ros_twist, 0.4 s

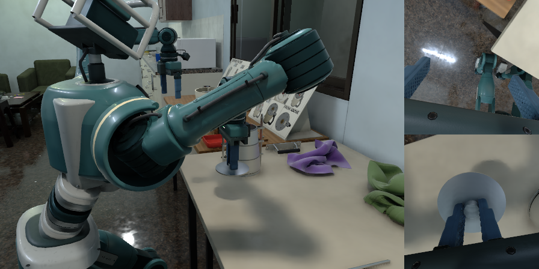R 335 -129 109, 0 0 -100, 33 94 0, 20. L 366 311 234, 0 0 -100, 0 -100 0, 110. Base. Camera -134 -745 455, 49 81 -32, 85 -52 -1

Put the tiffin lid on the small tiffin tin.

right_twist: {linear: {x: 0.068, y: 0.036, z: 0.110}, angular: {x: 0.00, y: 0.00, z: -0.60}}
right_gripper: {position: 0.000}
left_twist: {linear: {x: 0.000, y: 0.000, z: 0.000}, angular: {x: 0.00, y: 0.00, z: 0.00}}
left_gripper: {position: 0.110}
cmd_vel: {linear: {x: 0.000, y: 0.000}, angular: {z: 0.000}}
